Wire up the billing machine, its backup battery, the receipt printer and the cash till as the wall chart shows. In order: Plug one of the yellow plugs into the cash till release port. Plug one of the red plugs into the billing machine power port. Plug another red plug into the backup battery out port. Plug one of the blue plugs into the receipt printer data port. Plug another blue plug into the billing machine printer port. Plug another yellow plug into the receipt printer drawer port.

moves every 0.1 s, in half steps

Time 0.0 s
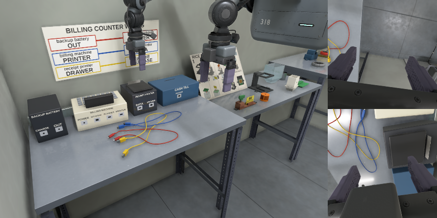C528 R468571499500600500446500584094e517475547 L543562412500600500554500416094e576444364

hold
R502502500
R510504498500494500500
R525510495498486498500
R541518489493480497500
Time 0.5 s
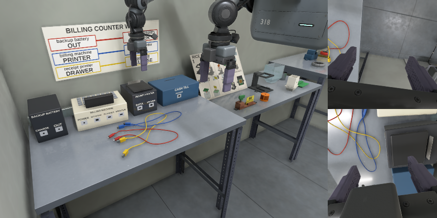C528 R471572499500600499442501582094e518477548 L542562412500600500554500416094e576444364

R555524478491470498500e520540528
R566526463489462496500e517542523
R575526449485454497500e520556524
R584526433482446500500e519568521
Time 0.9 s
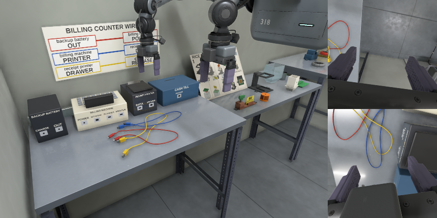C528 R485578491504600491422509562094e522487554 L542562412500600500554500416094e576444364

R589520420480442504500e510572510
R589512411479440507500e507574503
R586504406477438509500e501574494
R581496409478440511500e495568485
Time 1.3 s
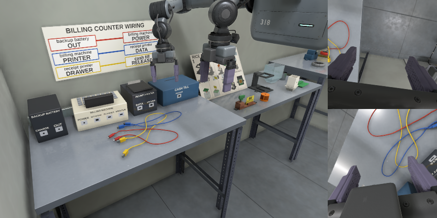C528 R504581472506597478402510518094e524504555 L543562412500600500554500416094e576444364

R570488417480446510500e490558480
R559486432484454510500e487548478
R544488450486466509500
R530492469491478508500
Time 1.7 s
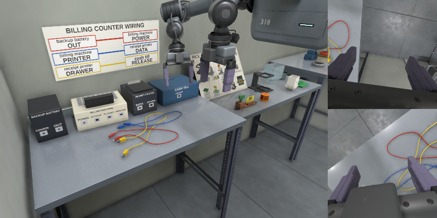C528 R518578457508594468402502482094e522514551 L543562412500600500554500416094e576444364

R516496486497488503500
hold
hold
hold
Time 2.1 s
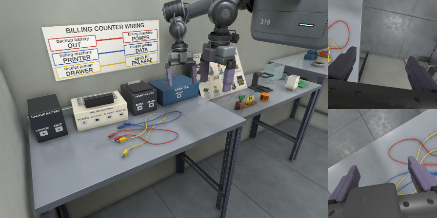C528 R520578455508594466403500477094e522516550 L543562412500600500554500416094e576444364

hold
B500500498
B501500494
B502500488
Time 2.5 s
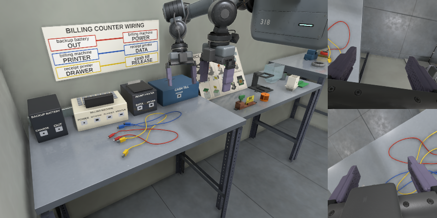C528 R520578456508594466402500478094e522516551 L542562413500600500553500415094e575444364

B502500480
B503500473
B504499467
B504499461
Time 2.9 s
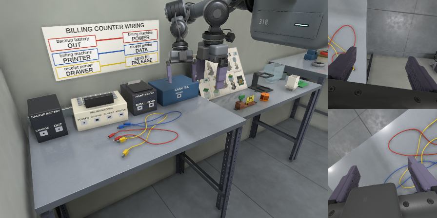C528 R520578464505594466401500487094e530516557 L538562419500600500545500411094e568444367

B505499455
B506499449
B506499444
B507499440
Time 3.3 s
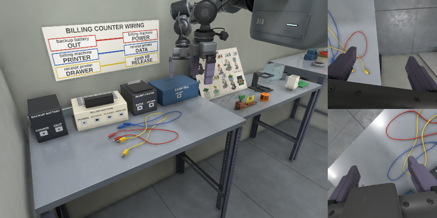C528 R522578479499594465400500503094e546516568 L533562431500600500530500405094e555444374

B507499435
B508499431
B508499427
B508499425
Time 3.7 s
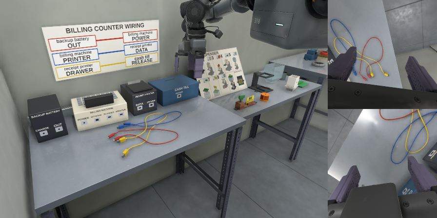C528 R529578497492594466403500525094e571516579 L530562448500600500508500400094e539444388

B509499422
B509498420
B509498418
B509498417
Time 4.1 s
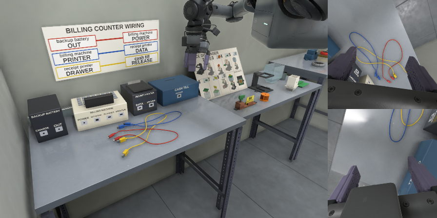C528 R542578516484594470412500548094e603516585 L531562469500600500483500401094e524444407

B509499417
B509499417
B509499418
B509498420
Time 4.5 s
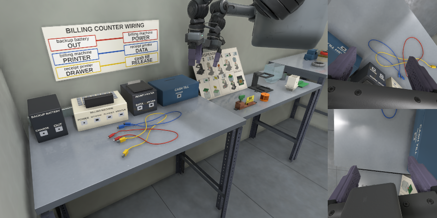C528 R559578531476594475427500569094e636516582 L536562488500600500459500409094e515444430

B509498422
B509499424
B509499426
B508499430
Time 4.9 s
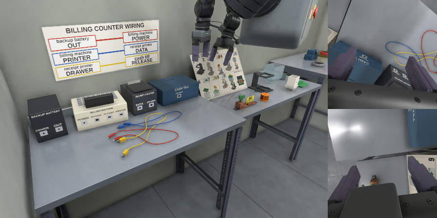C528 R578578541471594481445500584094e665516573 L546562504500600500439500421094e511444454

B507499434
B507499438
B506499443
B506499448
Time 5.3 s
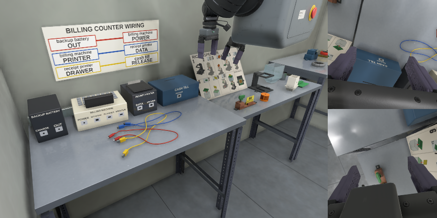C528 R594578545468594486462500592094e686516560 L556562515500600500425500433094e513444473

B505499454
B505499460
B504499466
B503500472
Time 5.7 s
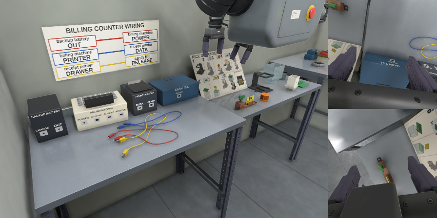C528 R605578547467594490473500596094e699516549 L563562522500600500418500443094e516444485

B502500478
B502500485
B501500492
hold
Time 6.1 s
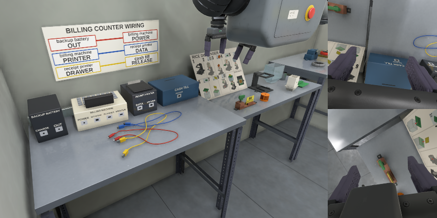C528 R608578547466594492477500597094e703516545 L566562523500600500416500446094e517444490

hold
hold
hold
E505500
E522499
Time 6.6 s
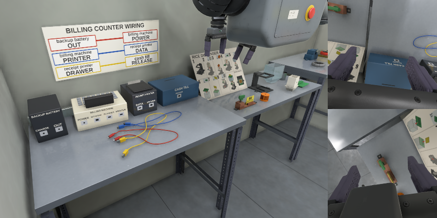C528 R608578546467594492477500597094e703516545 L566562523500600500416500446094e517444489

E548498
E578496
E607495
E631494
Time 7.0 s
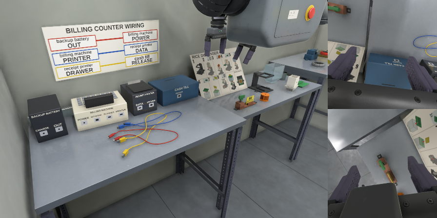C528 R608578546467594492477500597094e703516545 L566562523500600500416500446094e517444489

E649494
E658493
E659493
E652493
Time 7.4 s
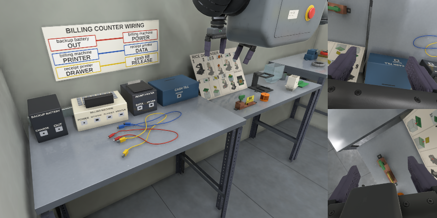C528 R608578546467594492477500597094e703516545 L566562523500600500416500446094e517444489

E636494
E613495
E584497
E552498
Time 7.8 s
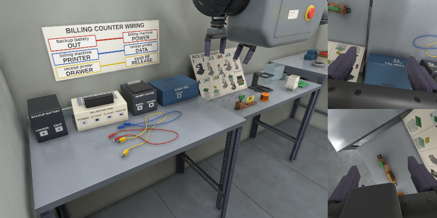C528 R608578546467594492477500597094e703516545 L566562523500600500416500446094e517444489

hold
hold
hold
hold
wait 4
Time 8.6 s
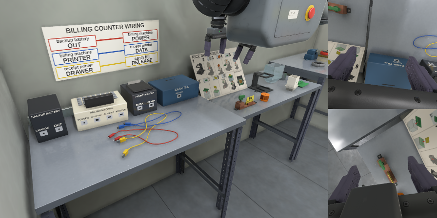C528 R608578546467594492477500597094e703516545 L566562523500600500416500446094e517444489

L504500501500496498500
L508500500499490494500
L513498502500484488500
L515496503499478484500e458524502
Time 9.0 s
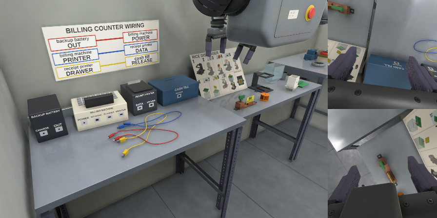C528 R608578546467594492477500597094e703516545 L567562523505600500420504440094e514446490

L517496505497472482500e449532502
L520496506496466478500e445538500
L520494508495460476500e436544496
L514494511493454473500e431552493
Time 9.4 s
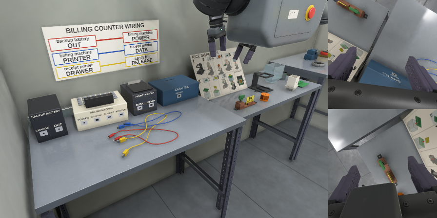C528 R608578546467594492477500597094e703516545 L571561525520598500439513422094e502454490

L511494512488448472500e426560488
L503494516486442470500e423568480
L496496519481436467500e419578473
L486498521477432468500e420584465
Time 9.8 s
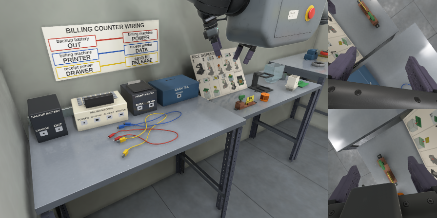C528 R608578546467594492477500597094e703516545 L572560528542591504482512402094e485469485

L472504524475426466500e424590454
L459512522471422467500e424594441
L444520517465420468500e432596432
L431532513461418467500e438596420
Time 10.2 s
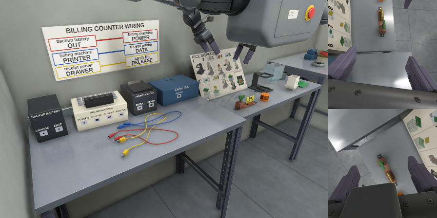C528 R608578546466594492477500597094e703516545 L563562533558580515541487410094e469489473

L418544506457414468500e445590407
L403554494454412470500e453584395
L393566482452412473500e464578389
L388576467450412473500e473568381
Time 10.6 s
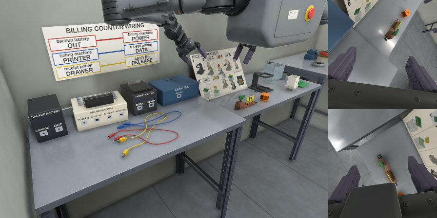C528 R608578546466594492477500597094e703516545 L543574532561573529578449463094e459508451

L380582450448412475500e482554377
L377586430449412479500e490538374
L375588414450414483500e497520378
L378586397450416485500e504506381
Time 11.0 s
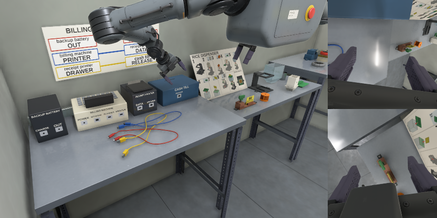C528 R608578546466594492477500597094e703516545 L515593517551577538567437539094e456517423

L382580384451418489500e509494388
L386572371452422493500e513482396
L392562364455424497500e516472403
L400550360459428500500e518462413
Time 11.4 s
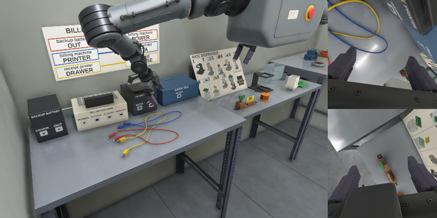C528 R608578546466594492477500597094e703516545 L490609489533588534522458588094e459513400

L408538359462434503500e517454430
L414526362465440507500e517448440
L422514370467446508500
L432506381471452510500
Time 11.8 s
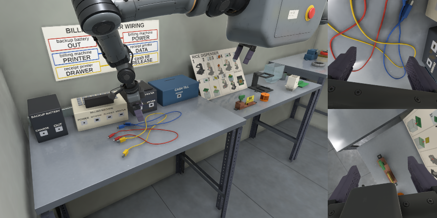C528 R608578546466594492477500597094e703516545 L471615458516597520479483596094e463502385

L440498391475458509500
L447492402478462510500
Re500500500 L454490417481468510500e510458486
L465490433485476509500
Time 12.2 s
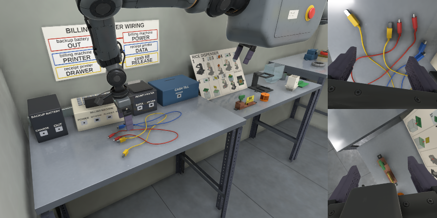C528 R608578546466594492477500597094e703516545 L459613437505600507452496588094e466492379

L473490446487482509500
L479490463491486506500
L488494478494490503500
L494496491
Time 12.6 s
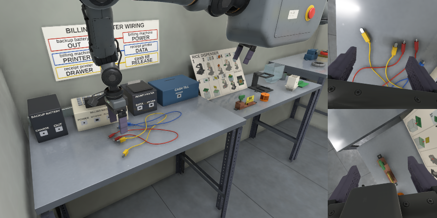C528 R608578546467594492477500597094e703516545 L454611428500600501442500582094e467487378

hold
L502500500
hold
L500500500500500500477
L497506505
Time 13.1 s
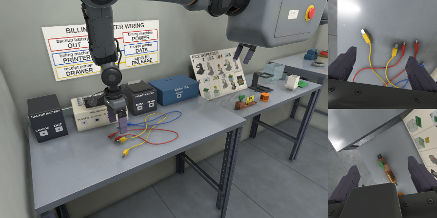C528 R608578546467594492477500597094e703516545 L454611428500600500442500581094e467487378

L494516513500500500460
L490528524498500500460
L488540531498500500460
L486546531500500500466
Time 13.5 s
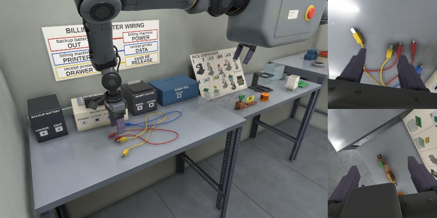C528 R608578546467594492477500597094e703516545 L451619433500600500442500581053e465495381

L487546529
L490538522
L493528516
L495516507
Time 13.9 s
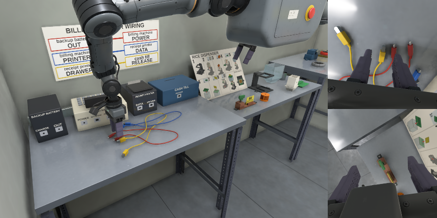C528 R608578546467594492477500597094e703516545 L449626437500600500442500581041e463505385

L498506502
hold
hold
L500500500500500500477
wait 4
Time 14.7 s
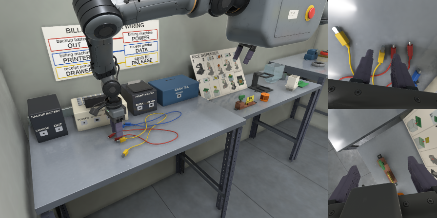C528 R608578546467594492477500597094e703516545 L449627438500600500442500581029e463505386

hold
L500504500
L500518500
L500532500
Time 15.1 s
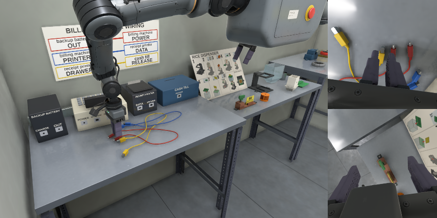C528 R608578546467594492477500597094e703516545 L449628437500600500442500581018e463507386

L500538502
L500536500
L500532500
L500526500
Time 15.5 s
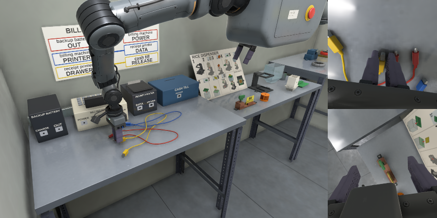C528 R608578546467594492477500597094e703516545 L449636438500600500442500581018e463512388

L500514500
hold
L498500500500502500482
L500500500
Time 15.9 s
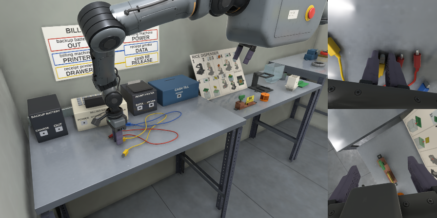C528 R608578546467594492477500597094e703516545 L449638438500600500442500582018e463514389

L500500500500500500500
hold
hold
hold
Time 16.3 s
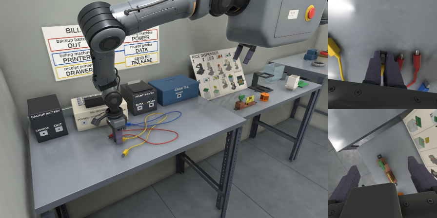C528 R608578546467594492477500597094e703516545 L449638438500600500442500582012e463514389

hold
hold
R486504489498500498496e480522512 L500486500
R470508473495500497487e460540524 L504472501
R451512458493502495500e441536542 L509460506506502501500
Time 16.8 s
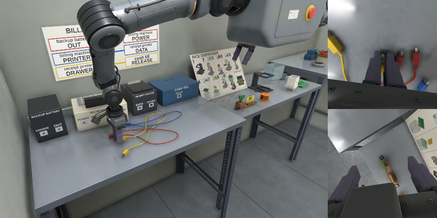C528 R605579544468594490477502597094e699521547 L450635438500600500442500582012e463511388

R441514448491502494476e425524555 L523456512513504504500
R432516442491502494500e406516563 L538460517519506504500
R426518435488504492481e390516562 L549468521525508505500
R424518431488504492500e380516554 L554472524527508505500
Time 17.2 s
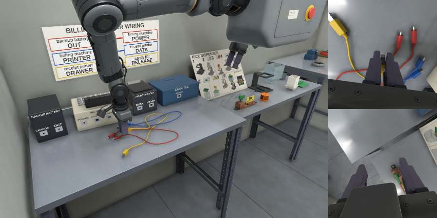C528 R590582531472595484480511597060e679525560 L457627441497599514446487583012e464501383

R421518430488502492490e376510546 L556474524527510505500
R421520430486502492500e375500536 L556476524528510507500
R422520432486502492490e375490528 L556476526530508506500
R422518432488502492500e376480522 L556478526530508506500
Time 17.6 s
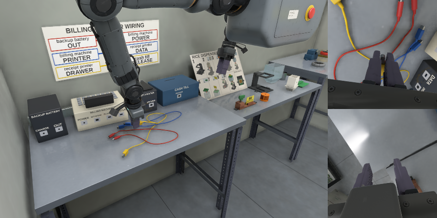C528 R573587516477594475482521596039e651526569 L470621447494594534453467582012e466493379

R422518432488502492500e376472514 L556478524530510506500
R424518431486502492500e382470502 L556478524530510506500
R424518431486504492500e389488487 L556478526528508507500
R422516432488504492500e399512473 L556480526528508507500
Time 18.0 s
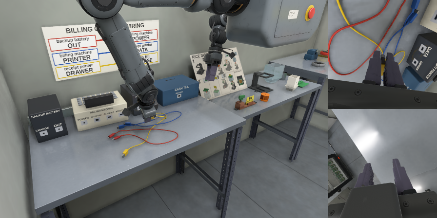C528 R556591501483593467486531594040e624521569 L482616452492584554461448576012e466494379

R421518430489502494500e405524461 L556480524529510505500
R421518430487502494500e412524456 L555480522530510506500
R422516432486504492500 L556482524528508507500
R422516434488504492500 L556484524528508507500
